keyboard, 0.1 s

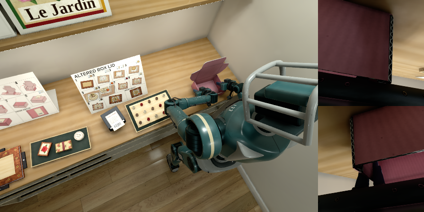R 566 1016 655, -25 74 62, -93 -2 -35, 10. L 378 1029 589, -25 72 65, -93 0 -36, 9. Base. Camera 1063, 9 91 40, 100 -9 0

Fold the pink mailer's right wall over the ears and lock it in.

R> x9 L> x9
